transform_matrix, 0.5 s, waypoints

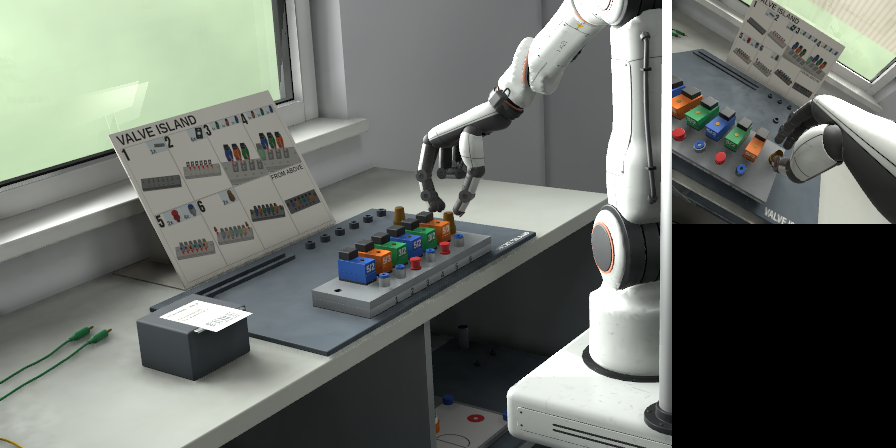R 506 -182 94, 6 18 -98, 100 7 7, 23, tips 21 44 176, 34 89 178, 9 89 178, -14 57 94, -30 55 85. Base. Camera -564 1422 656, 61 -74 -29, -78 -62 -8
matrix: -0.081 0.995 0.058 0.506 0.982 0.069 0.178 -0.182 0.173 0.071 -0.982 0.094; gripper: 0.023; thumb: 0.021 0.044 0.176; index: 0.034 0.089 0.178; middle: 0.009 0.089 0.178; ring: -0.014 0.057 0.094; little: -0.030 0.055 0.085
base: 0.000 0.000 0.000

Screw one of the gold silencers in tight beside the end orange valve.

matrix: -0.563 0.825 0.060 0.505 0.816 0.542 0.203 -0.183 0.135 0.163 -0.977 0.078; gripper: 0.014; thumb: 0.021 0.048 0.176; index: 0.034 0.085 0.178; middle: 0.009 0.083 0.177; little: -0.030 0.055 0.084
base: 0.000 -0.001 0.000
